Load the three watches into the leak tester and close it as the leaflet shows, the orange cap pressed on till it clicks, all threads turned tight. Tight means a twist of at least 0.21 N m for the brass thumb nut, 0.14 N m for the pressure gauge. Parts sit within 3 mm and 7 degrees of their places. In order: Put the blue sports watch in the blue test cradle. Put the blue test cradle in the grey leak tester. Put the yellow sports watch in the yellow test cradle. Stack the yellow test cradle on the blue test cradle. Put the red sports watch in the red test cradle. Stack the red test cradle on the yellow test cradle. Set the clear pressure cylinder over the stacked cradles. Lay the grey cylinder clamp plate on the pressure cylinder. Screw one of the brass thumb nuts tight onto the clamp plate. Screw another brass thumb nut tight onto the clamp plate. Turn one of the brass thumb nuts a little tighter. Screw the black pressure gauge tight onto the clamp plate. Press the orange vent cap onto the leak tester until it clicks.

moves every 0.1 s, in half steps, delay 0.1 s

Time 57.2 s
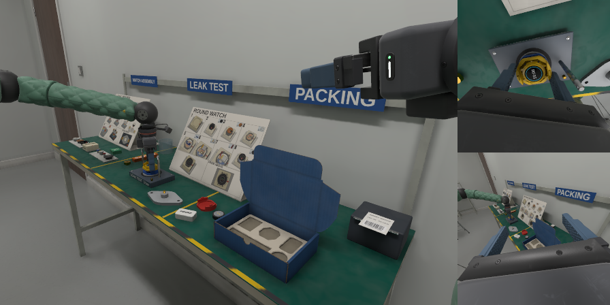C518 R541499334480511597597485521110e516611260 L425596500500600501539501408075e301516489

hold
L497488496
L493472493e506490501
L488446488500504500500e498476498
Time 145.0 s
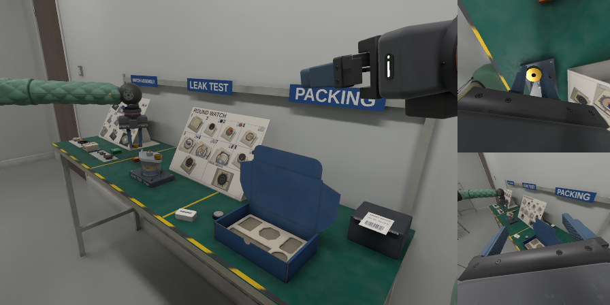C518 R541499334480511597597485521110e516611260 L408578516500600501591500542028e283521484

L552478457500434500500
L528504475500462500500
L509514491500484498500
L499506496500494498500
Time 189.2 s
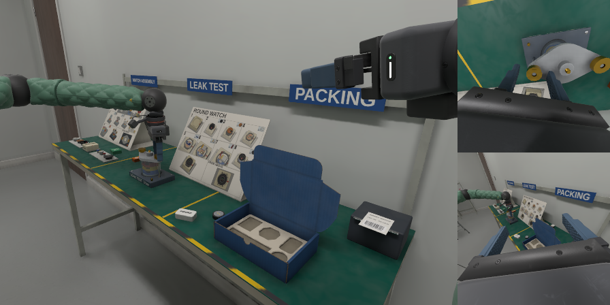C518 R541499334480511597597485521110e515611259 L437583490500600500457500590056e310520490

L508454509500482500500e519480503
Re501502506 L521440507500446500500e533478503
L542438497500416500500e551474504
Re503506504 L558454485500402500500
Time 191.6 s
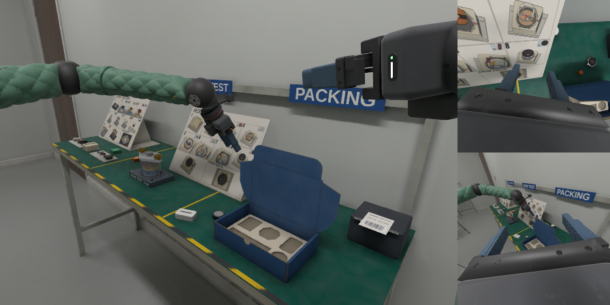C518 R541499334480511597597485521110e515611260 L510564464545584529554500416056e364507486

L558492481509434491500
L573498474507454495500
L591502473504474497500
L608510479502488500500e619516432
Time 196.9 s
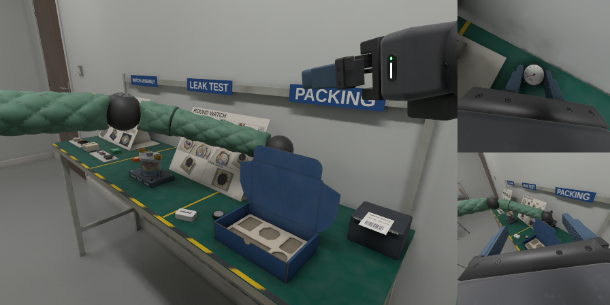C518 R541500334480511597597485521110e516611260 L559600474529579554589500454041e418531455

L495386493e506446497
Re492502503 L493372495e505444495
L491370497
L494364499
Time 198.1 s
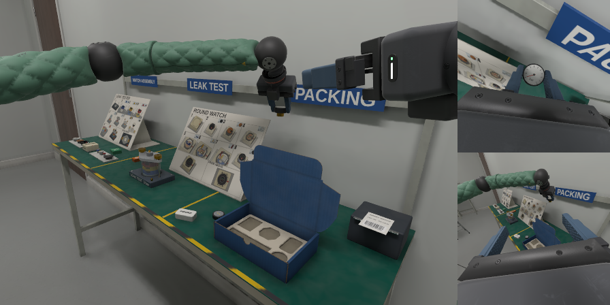C518 R541499334480510597597485521110e516611260 L545532474529578555589499454041e406494463

L371520515
L371530515
L373532514
L371532515
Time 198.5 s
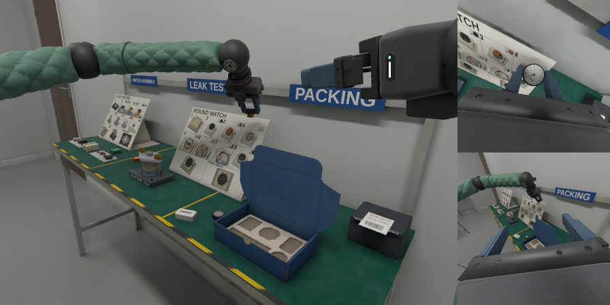C518 R541499334480511597597485521110e516611260 L520535477530578555588499453041e384494476

L371532515e397518539
L371532515
L372530512500504502500
L371532515500508502500
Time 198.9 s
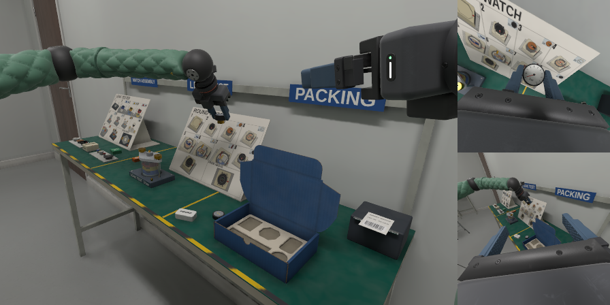C518 R541499334480510597597485521110e516611260 L495542480529578555588499453041e360496485

L373534514500514500500e374528522
L375536516498520500500e367530515
L377538518498522500500e365532507
L380542521500522500500e362538500
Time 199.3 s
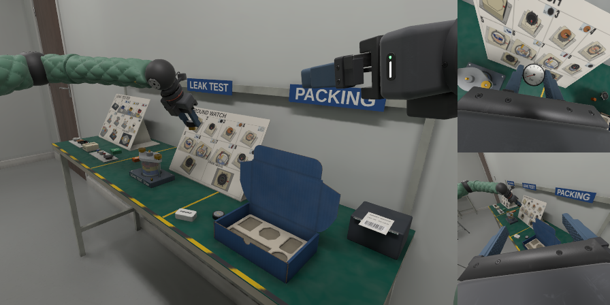C518 R541499334480511597597485521110e516611260 L469548483535578551583500444041e332501490

L382544525500522500500e359538492
L383546527500524500500e360542484
L385546529500524500500e360538476
L385548531500524500500
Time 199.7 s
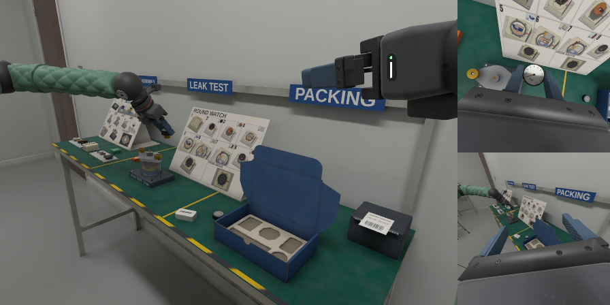C518 R541499334480510597597485521110e516611260 L446558488543578545572500431041e302508488

L393550529498522500500
L403544528500520500500
L420534521500516500500
L445522513
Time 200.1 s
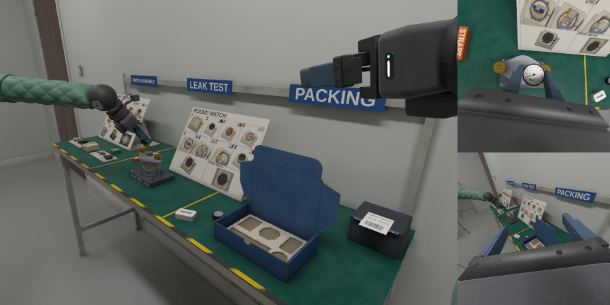C518 R540499334480511597597485521110e516611260 L424568494550578538561500421041e274515480

L469510507500504500500
L488504502
hold
hold
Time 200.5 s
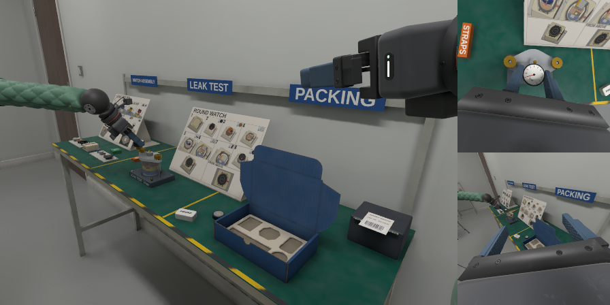C518 R541499334480511597597485521110e516611260 L419571496551578536558500419041e265518476

hold
hold
hold
L501496496
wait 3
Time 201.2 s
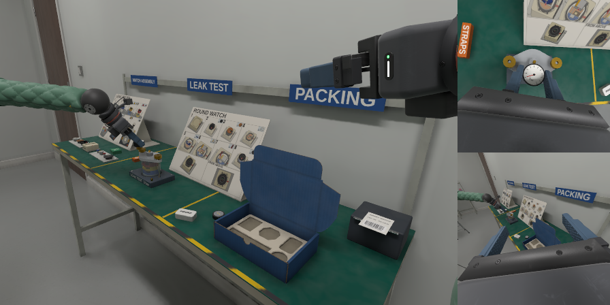C518 R541499334480511597597485521110e516611260 L419571496551578536558500419041e265518476

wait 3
L507498503e520494509
L516500510e531490513
L527500518e537494518
L532502521
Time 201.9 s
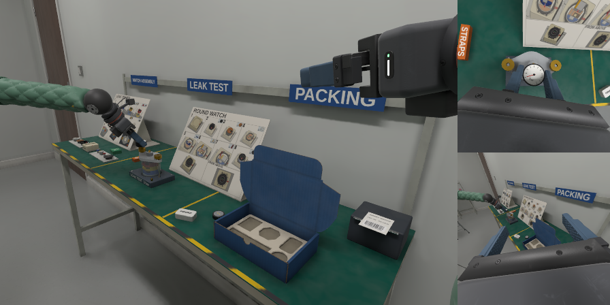C518 R540499334480511597597485521110e515611260 L421571497551578536558500419041e267516477

L527500518500500500500
L518500513
L509502505
L502504500
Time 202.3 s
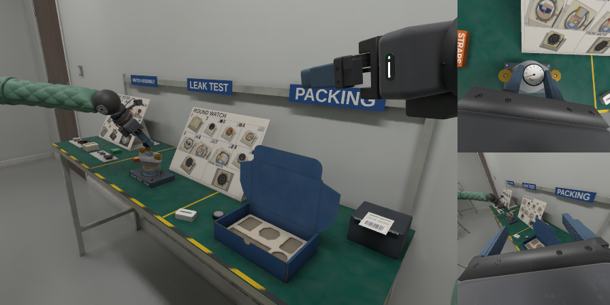C518 R541499334480511597597485521110e515611260 L427572501550579536558500419041e272516480

L500508498
L498508498
L500508498
L500506498
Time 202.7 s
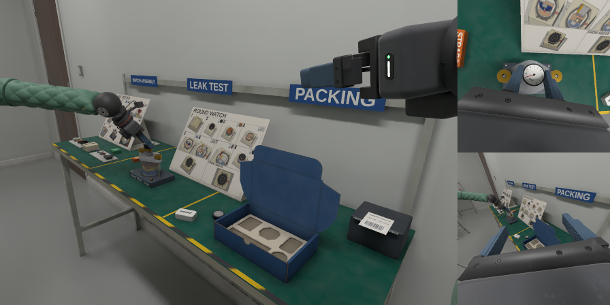C518 R541499334480511597597485521110e515611260 L427574501550578536558500419041e273517480

hold
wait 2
L500500498500500500510
L500500498500500500508
hold
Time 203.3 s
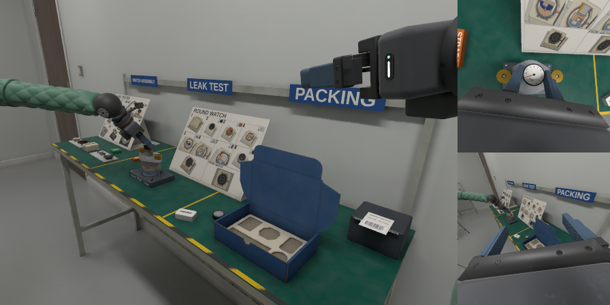C518 R541499334480511597597485521110e515611260 L427575501550578536559500419041e273518480

hold
L498498498497496505500
L496496499492488511500
L496496499483472519500
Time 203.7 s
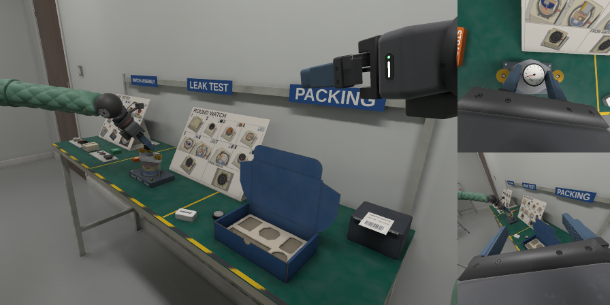C518 R541499334480511597597485521110e515611260 L427575501548580536560500420049e274518480

L496496499474456526500e579472528
L496496499468438527500
L495496497466420526500
L493498495468408517500
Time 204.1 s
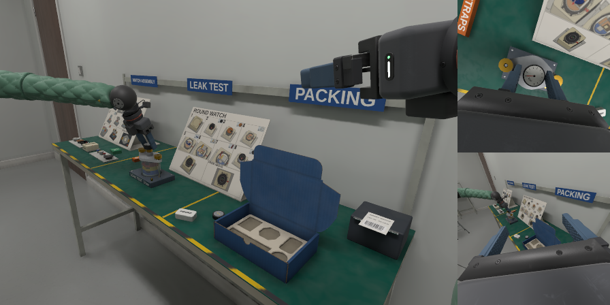C518 R541499334480511597597485521110e516611260 L426575501521593531584499446049e286513485

L491498495473402508500e570494517
L491500495478396503500e557496513
L493500495482396499500e548502510
L497500496483394495500
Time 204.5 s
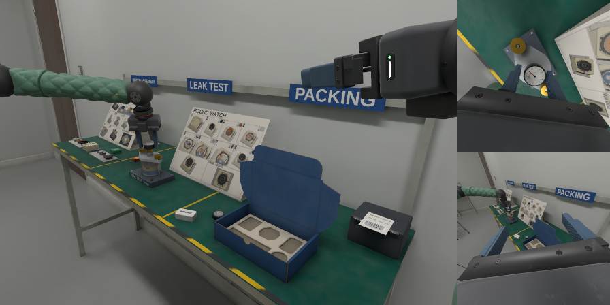C518 R541499334480511597597485521110e516611260 L425576501498598519599500514049e298511488

L497500496483396493500e521510505
L499502496484400488500
L501498496488408488500
L502498498492426489500
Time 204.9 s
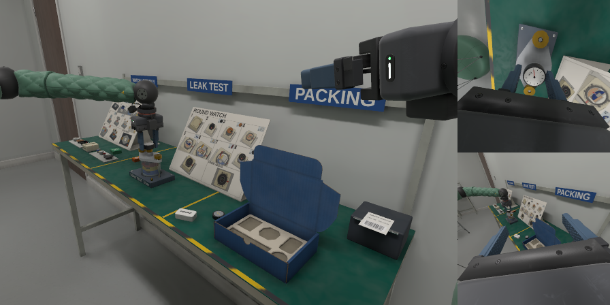C518 R541499334480511597597485521110e515611260 L425576500496600504565500576049e301513489

L500500498495448493500
L500498500497470494500e506498501
hold
hold
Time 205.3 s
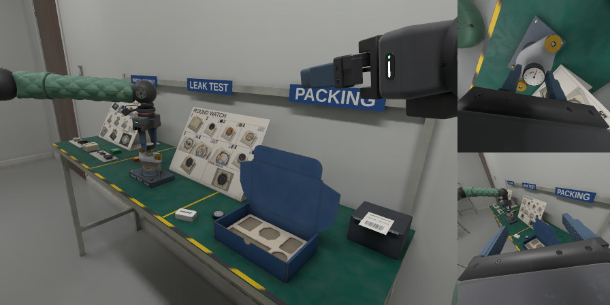C518 R541499334480511597597485521110e515611260 L425576500500600500536500593049e299514488

L498500498500500500500
hold
hold
hold
hold
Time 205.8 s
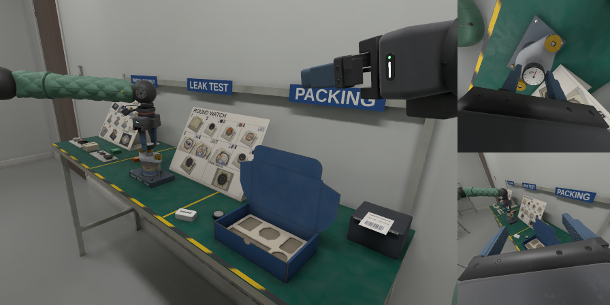C518 R541499334480511597597485521110e516611260 L425576500500600500536500593049e299514488

L496498499
hold
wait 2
L498496498500524500481
L498496498500550500500
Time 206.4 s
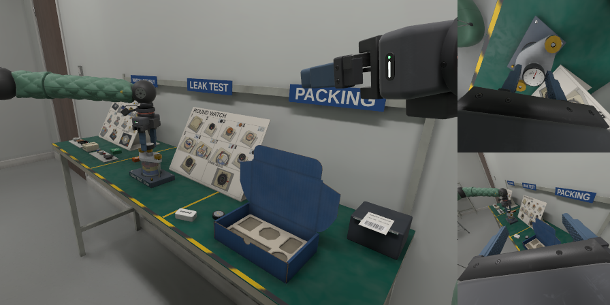C518 R541499334480511597597485521110e516611260 L425577500500600500536500593049e299514488

L498498498500580500500
L500498498500598500500
L500498498500612500500e511502502
L499498496500614500500
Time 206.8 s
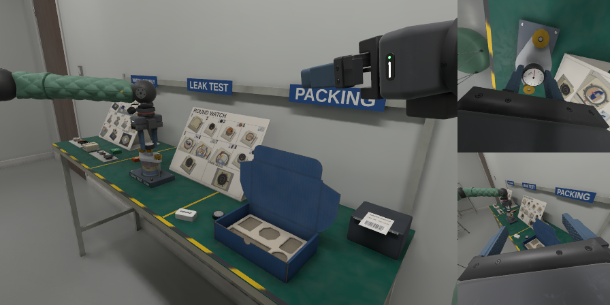C518 R541499334480511597597485521110e515611260 L425576500500600500577500564041e299515488

L499498496500614500500
L497498496500612500500e509506503
L497498496500616500500
L497498496500616500500
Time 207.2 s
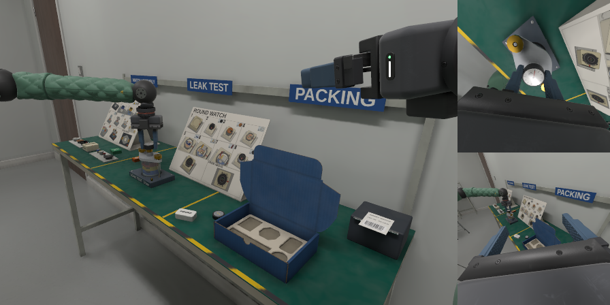C518 R541499334480511597597485521110e516611260 L425576500500600500600500490041e299515488

L497498496500612500500e511504502
L497498496500614500500
L497498496500616500500
L497498496500614500500e511502502
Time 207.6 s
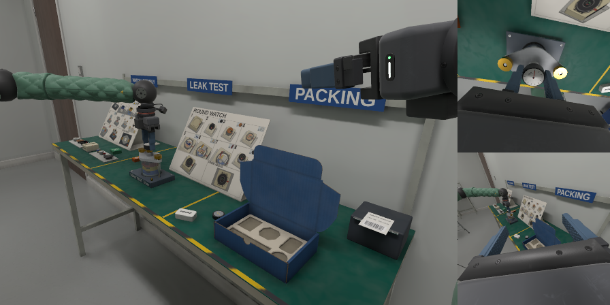C518 R541499334480511597597485521110e515611260 L425577500500600500561500421041e299515488

L495498497500614500500
L495498497500616500500
L496498499500614500500e511506502
L496498499500612500500
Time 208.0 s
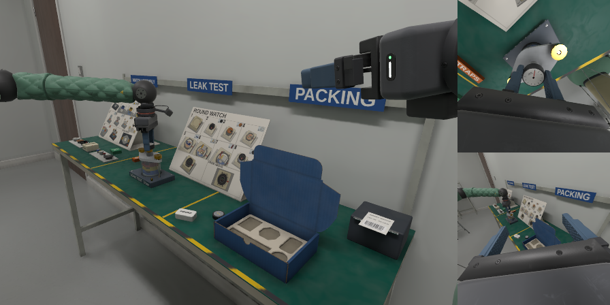C518 R541499334480511597597485521110e515611260 L426577500500600500485500401041e299516488

L496498499500612500500e511502502
L496498499500614500500
L496498499500616500500
L496498499500614500500e512500502
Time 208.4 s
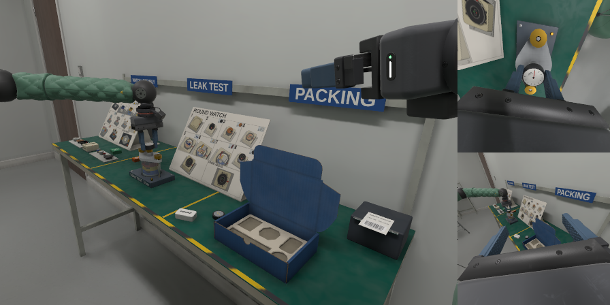C518 R541499334480511597597485521110e515611260 L425577500500600500419500441041e299516488

L496498499500616500500
L498498500500614500500
L498498500500614500500
L498498500500612500500e511500502
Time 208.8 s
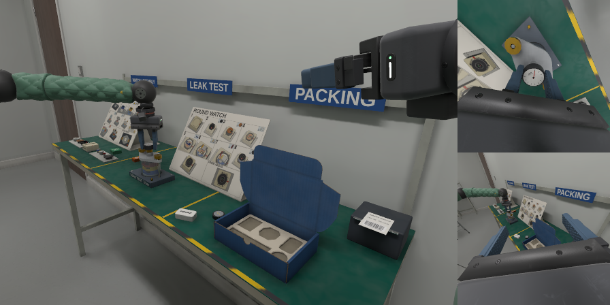C518 R541499334480511597597485521110e516611260 L425577500500600500402500518041e299516488

L498498500500614500500
L498498500500614500500
L498498500500612500500
L498498498500580500500e511498502
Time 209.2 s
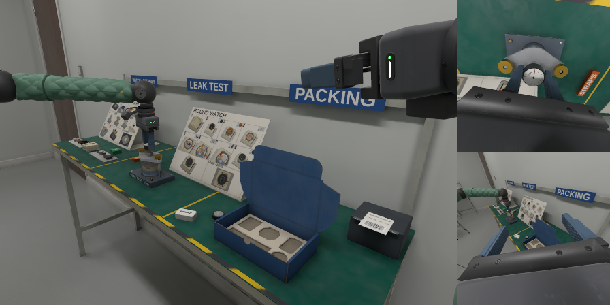C518 R541499334480511597597485521110e516611260 L425577500500600500445500584041e299516488

L498498498500538500500
hold
hold
L500498498500476500510
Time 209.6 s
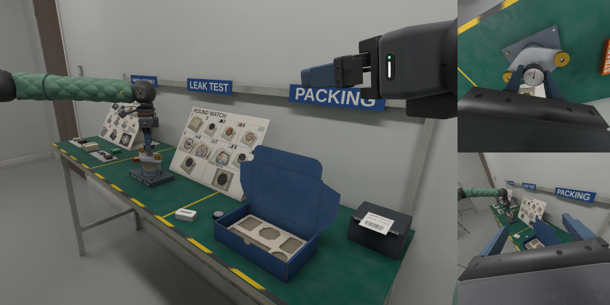C518 R541499334480511597597485521110e516611260 L425577500500600500479500598041e299516488

L500498498500450500507
L500498498500418500500
L498498498500398500500
L498498498500386500500e511500502
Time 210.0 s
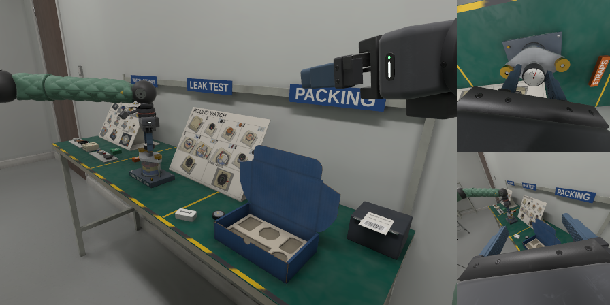C518 R541499334480511597597485521110e516611260 L425577500500600500449500586048e299516488

L498496498500384500500
L500496500500382500500
L498498498500384500500e511504502
L498498500500384500500
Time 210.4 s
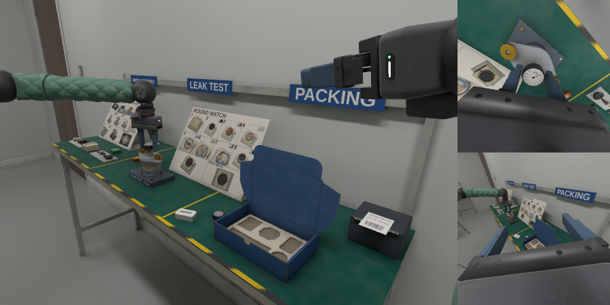C518 R541499334480511597597485521110e515611260 L425577500500600500403500522048e299516488

L500496498502386500500e511498502
L500498498500382500500
L500496498500384500500
L498498500500384500500e511500502
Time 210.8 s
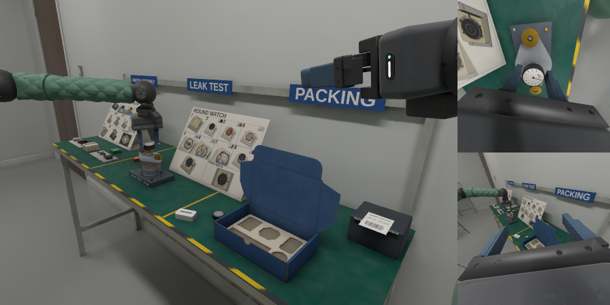C518 R541499334480511597597485521110e516611260 L425577500500600500418500443048e299516488

L498498500500382500500
L498496498500384500500
L498498498500386500500e511502502
L498496498502384500500
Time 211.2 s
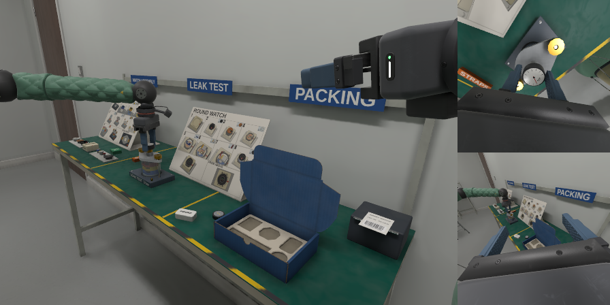C518 R541499334480511597597485521110e515611260 L425577500500600500486500401048e299516488

L498496498502384500500
L498498498500384500500e511502502
L498498500500386500500
L500496500500384500500e511498502
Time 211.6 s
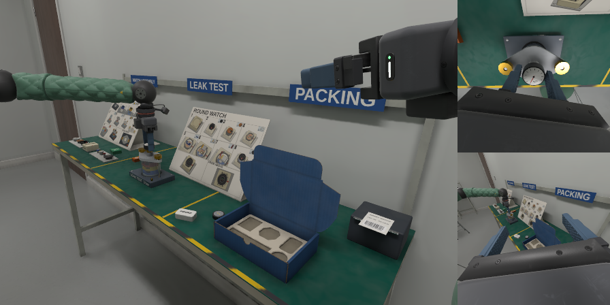C518 R541499334480511597597485521110e515611260 L425577500500600500562500422048e299515488

L500498498500384500500
L498498498500384500500
L498496498500382500500e511500502
L498496498500386500500
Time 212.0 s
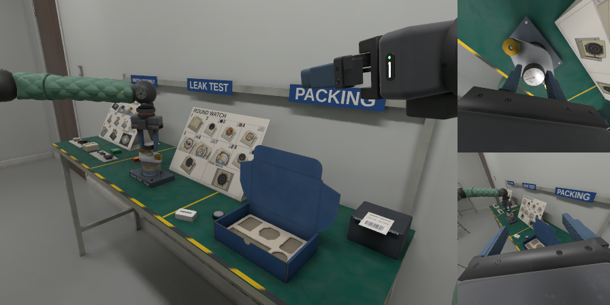C518 R541499334480511597597485521110e515611260 L425577500500600500600500494048e299515488

L500496498502386500500
L498498498500384500500e512498502
L498498498500384500500
L498496500500384500500
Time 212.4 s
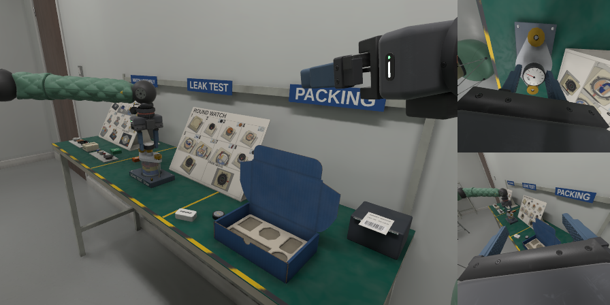C518 R541499334480511597597485521110e515611260 L425577500500600500573500568048e299515488

L500496498500416500500
L498498498500460500500
hold
hold
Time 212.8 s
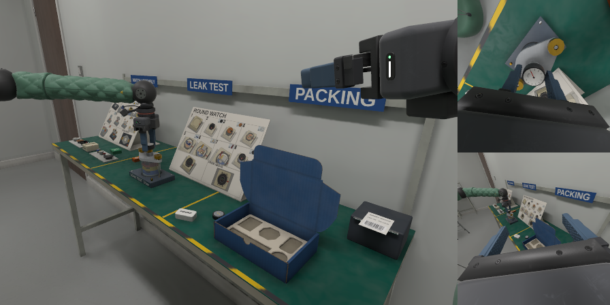C518 R541499334480511597597485521110e516611260 L425577500500600500523500597048e299515488

L500498498500524500482
L500498498500550500500e511498502
L498496500500580500500
L498496498500602500500
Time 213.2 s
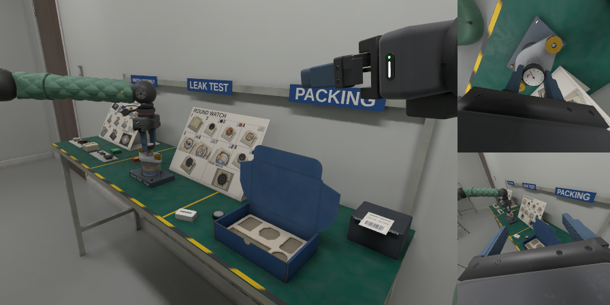C518 R541499334480511597597485521110e516611260 L425577500500600500539500592041e299514488

L498496498500612500500
L498496498500614500500e511500502
L498496498500616500500
L498496498500614500500
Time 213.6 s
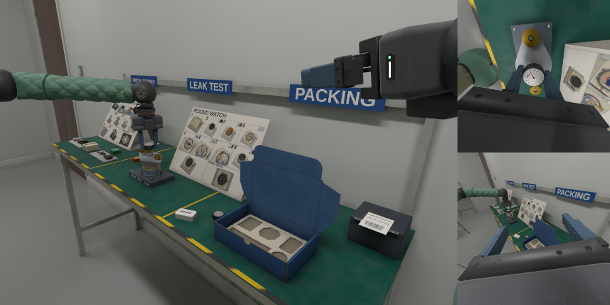C518 R541499334480511597597485521110e516611260 L425577500500600500592500539041e299515488

L498498498500616500500e511502502
L498498498500616500500
L498498498500616500500
L498498498500616500500
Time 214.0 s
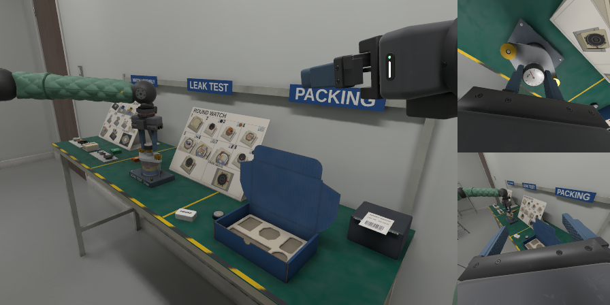C518 R541499334480511597597485521110e516611260 L425577500500600500591500460041e299515488

L498498498500616500500e511500502
L498498498500618500500
L498498498500616502500
L498498498500614500500
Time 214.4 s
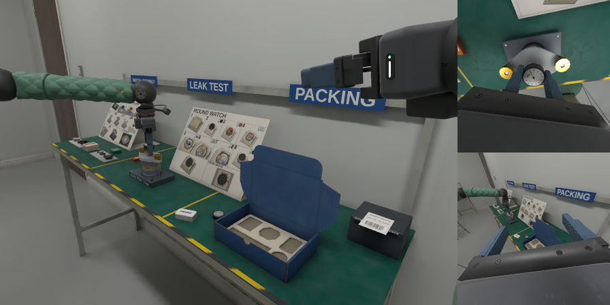C518 R541499334480511597597485521110e516611260 L425577500500600500532500405041e299515488

L498498498500616500500e511500502
L498498498500618500500
L498498498500618500500
L498498498500616500500
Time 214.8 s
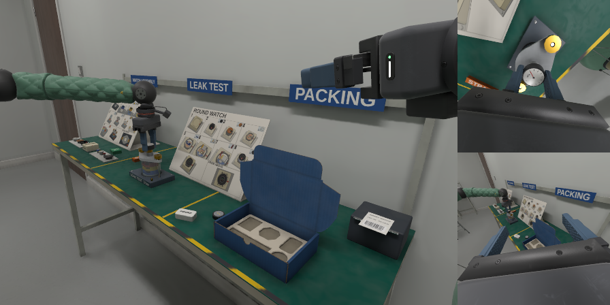C518 R541499334480511597597485521110e515611260 L425577500500600500453500412041e299515488

L498498498500616500500e511502502
L498498498500616500500
L498498498500616500500
L498498498500618500500e511504502
